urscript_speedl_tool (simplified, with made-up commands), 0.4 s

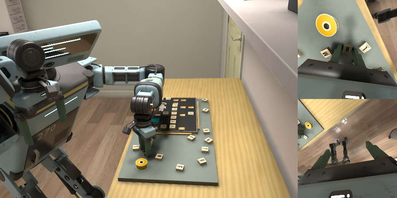R -306 370 618, 0 100 0, -47 0 -88, 110. L -63 667 896, -1 100 -1, -52 1 86, 36. Base. Camera 1505, -3 44 90, 100 7 0

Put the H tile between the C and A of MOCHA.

right: speedl(in_tool([0.000, 0.000, 0.000, 0.00, 0.00, 0.00]), a=5)
right: rq_move(0)
left: speedl(in_tool([0.000, 0.000, 0.004, 0.00, 0.00, 0.00]), a=5)
left: rq_move(255)
set_base([0.000, 0.000, 0.000])
